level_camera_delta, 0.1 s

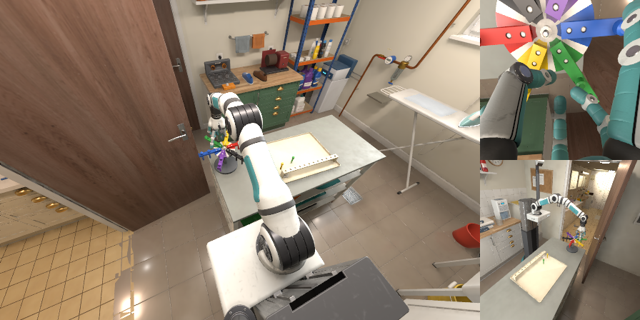R -137 697 759, -4 100 1, -82 -4 57, 29, tips 0 -21 146, 100 -32 139, 13 19 146, -13 18 146, -103 -34 137. Base. Camera 933, 0 78 63, 100 0 0

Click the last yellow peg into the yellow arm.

R560492487501492499498t500501500i511496491m499498500r500499501l492498493 B500500500
